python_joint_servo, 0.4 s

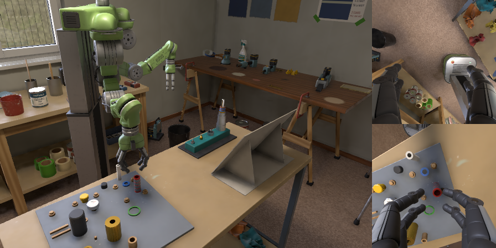R joints 69 -39 89 63 120 149 34, 206 -515 130, 1 0 -100, 96 28 1, 36, tips 19 -26 147, 18 26 146, -18 26 146, -18 -26 146. L joints 38 -40 94 65 105 165 158, 345 400 168, 0 0 -100, 0 -100 0, 126, tips 18 74 147, 18 -74 147, -18 -74 147, -18 74 147. Torso joints 741. Base. Camera 358 -1406 751, 5 90 -44, 100 -4 2
right.servo_j([1.201, -0.680, 1.548, 1.107, 2.094, 2.592, 0.600])
right.gripper.move(0.036)
right.move_thumb(0.019, -0.026, 0.147)
right.move_index(0.018, 0.026, 0.146)
right.move_middle(-0.018, 0.026, 0.146)
right.move_ring(-0.018, -0.026, 0.146)
left.servo_j([0.655, -0.704, 1.634, 1.132, 1.836, 2.872, 2.751])
left.gripper.move(0.126)
left.move_thumb(0.018, 0.074, 0.147)
left.move_index(0.018, -0.074, 0.147)
left.move_middle(-0.018, -0.074, 0.147)
left.move_ring(-0.018, 0.074, 0.147)
torso.move(0.741)
base.move(0.000, 0.000, 0.000)

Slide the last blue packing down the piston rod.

right.servo_j([1.283, -0.764, 1.363, 1.289, 2.219, 2.419, 0.618])
left.servo_j([0.655, -0.703, 1.631, 1.134, 1.836, 2.871, 2.752])
